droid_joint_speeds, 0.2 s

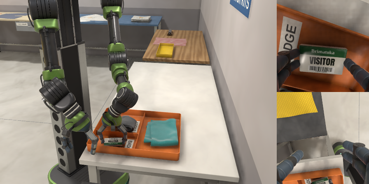R joints 34 17 102 33 -94 132, 533 -453 170, 0 0 -100, -91 -41 0, 74, tips 0 -46 146, 12 45 147, -12 45 147. L joints -42 32 56 40 -93 83, 455 -205 31, 0 0 -100, -75 -66 0, 80, tips 0 48 145, 12 -50 146, -12 -50 146. Torso joints 666. Base. Camera 1167 -934 762, -55 72 -43, 79 61 0

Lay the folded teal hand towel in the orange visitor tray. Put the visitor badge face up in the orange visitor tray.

[0.00, 0.00, 0.00, 0.00, 0.00, 0.00, 0.41, 0.000, 0.000, 0.000, 0.000, 0.000, 0.000, 0.000, 0.000, 0.000, 0.00, 0.01, -0.10, 0.00, 0.07, -0.06, 0.48, 0.000, 0.000, 0.000, 0.000, 0.000, 0.000, 0.000, 0.000, 0.000, 0.000, 0.000, 0.000, 0.00]
